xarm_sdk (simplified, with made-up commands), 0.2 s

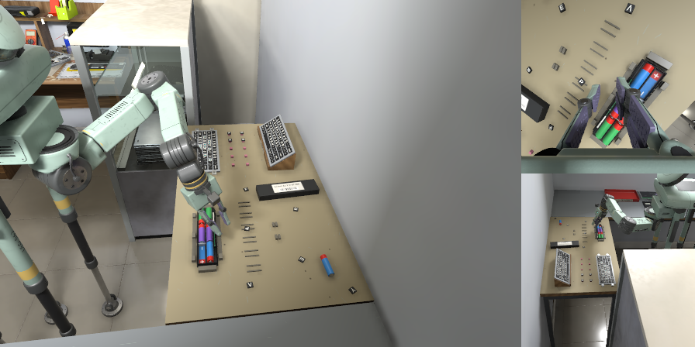R 648 -134 879, 37 -11 -92, -80 -54 -26, 26. Base. Camera 648 -756 1554, 13 77 -62, 99 -12 6
arm.set_servo_cartesian([648.0, -134.3, 878.9, -164.5, -16.5, -60.3])
arm.set_gripper_position(184)
base.move(0.0, 0.0, 0.0)

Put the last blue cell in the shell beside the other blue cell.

arm.set_servo_cartesian([678.3, -146.7, 882.9, -169.0, -25.0, -42.6])
